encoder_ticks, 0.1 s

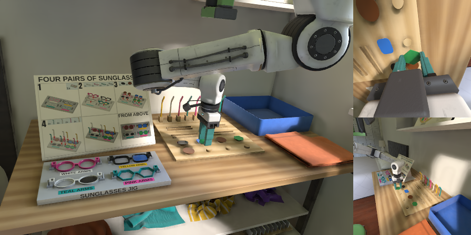R joints -75 75 111 116 -67 -78 37, 658 82 71, 0 0 -100, -99 -12 0, 41. Torso joints 462. Base. Camera -172 419 508, 90 -23 -37, -21 -97 9
1199,2905,3310,3363,1280,1159,2474,41,462,0,0,2048

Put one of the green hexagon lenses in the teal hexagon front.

1106,2940,3331,3378,1262,1187,2552,36,462,0,0,2048
